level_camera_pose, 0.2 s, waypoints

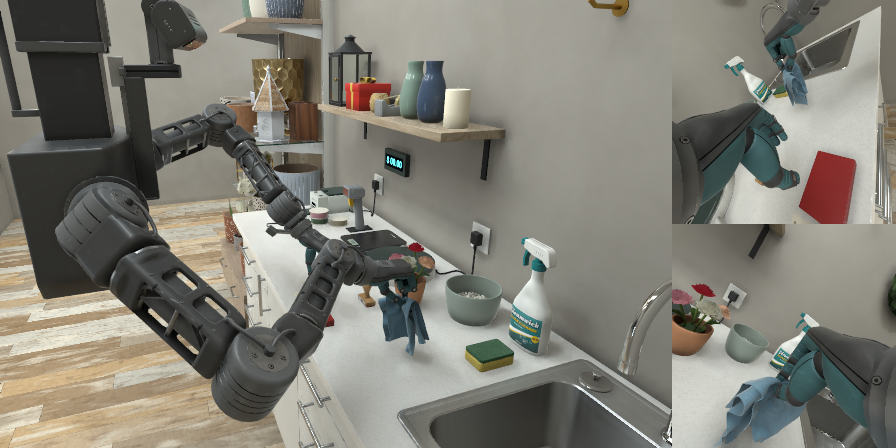R 163 507 953, 44 88 18, 83 -47 28, 1, tips 14 28 124, 18 43 123, 6 45 63, -10 43 55. L -26 547 1126, 13 99 -5, -90 14 40, 52, tips 15 -13 124, 21 -81 125, 4 -81 126, -13 -81 121. Base. Camera 1571, 0 33 94, 100 0 0
R541627488544588518583453528001t500500500i500500500m500500500r500500500 L493637532513599495410514540052t500500500i500500500m500500500r500500500 B500500500

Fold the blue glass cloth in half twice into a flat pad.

R543627489550584520580446527000t503517495i502488494m500500501r500499501 L494637532513599495409514540052i500499500r500501500
